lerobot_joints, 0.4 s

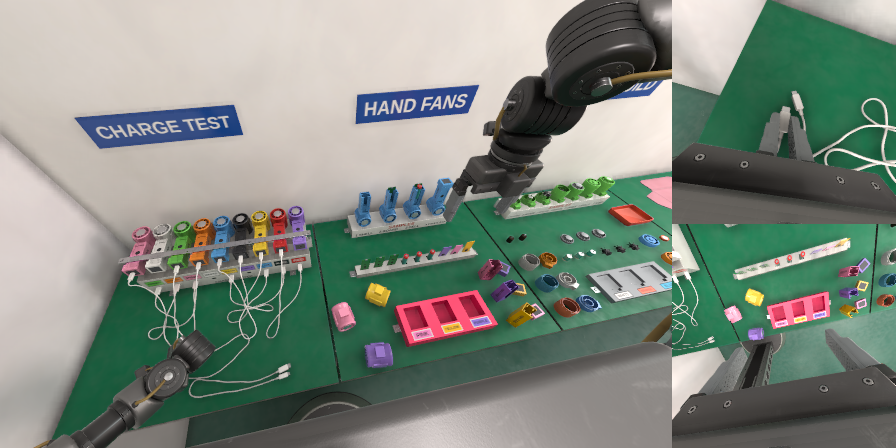R joints -35 134 39 127 -63 23 160, 415 -358 479, 0 0 -100, 1 -100 0, 110. L joints 5 37 -49 90 7 -100 133, 331 444 24, -6 68 -73, 100 9 0, 13. Torso joints 925. Base. Camera 127 -14 837, 64 -12 -76, -18 -98 0
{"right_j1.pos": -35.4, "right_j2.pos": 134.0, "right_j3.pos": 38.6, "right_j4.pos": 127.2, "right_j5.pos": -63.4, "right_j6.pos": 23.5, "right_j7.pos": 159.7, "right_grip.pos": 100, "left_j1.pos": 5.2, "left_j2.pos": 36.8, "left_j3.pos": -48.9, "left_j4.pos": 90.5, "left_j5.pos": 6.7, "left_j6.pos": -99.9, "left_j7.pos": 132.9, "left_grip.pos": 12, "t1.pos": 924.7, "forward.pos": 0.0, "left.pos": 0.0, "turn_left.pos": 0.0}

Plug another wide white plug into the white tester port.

{"right_j1.pos": -35.5, "right_j2.pos": 134.0, "right_j3.pos": 38.6, "right_j4.pos": 127.1, "right_j5.pos": -63.3, "right_j6.pos": 23.5, "right_j7.pos": 159.7, "right_grip.pos": 100, "left_j1.pos": 9.9, "left_j2.pos": 42.4, "left_j3.pos": -55.9, "left_j4.pos": 100.8, "left_j5.pos": 1.0, "left_j6.pos": -100.4, "left_j7.pos": 129.9, "left_grip.pos": 0, "t1.pos": 924.8, "forward.pos": 0.0, "left.pos": 0.0, "turn_left.pos": 0.0}
